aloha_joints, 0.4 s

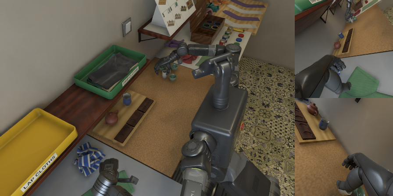R joints 89 83 -80 105 93 -48 -8, 505 -380 82, 6 3 -100, 88 48 7, 50, tips 15 15 125, 21 80 126, 4 80 125, -13 80 121, -27 82 109. L joints 70 108 -63 117 132 -56 -57, 349 392 125, 6 -8 -99, -56 82 -10, 46, tips 15 -16 124, 21 -77 125, 4 -78 125, -13 -78 122, -28 -80 109. Torso joints 175. Base. Camera 13 690 1047, 35 -60 -72, -87 -49 0
[1.225, 1.887, -1.102, 2.046, 2.307, -0.984, -1.002, 0.48, 0.015, -0.016, 0.124, 0.021, -0.077, 0.125, 0.004, -0.078, 0.125, -0.013, -0.078, 0.122, -0.028, -0.080, 0.109, 1.547, 1.442, -1.401, 1.834, 1.631, -0.840, -0.144, 0.52, 0.015, 0.015, 0.125, 0.021, 0.080, 0.126, 0.004, 0.080, 0.125, -0.013, 0.080, 0.121, -0.027, 0.082, 0.109, 0.175, 0.000, 0.000, 0.000]

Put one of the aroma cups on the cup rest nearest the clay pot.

[1.225, 1.887, -1.102, 2.046, 2.307, -0.984, -1.002, 0.48, 0.015, -0.017, 0.124, 0.021, -0.077, 0.125, 0.004, -0.077, 0.125, -0.013, -0.078, 0.122, -0.028, -0.080, 0.109, 1.513, 1.448, -1.372, 1.645, 1.868, -0.892, -0.510, 0.52, 0.014, 0.014, 0.124, 0.021, 0.079, 0.125, 0.004, 0.079, 0.125, -0.013, 0.080, 0.121, -0.027, 0.082, 0.109, 0.175, 0.000, 0.000, 0.000]
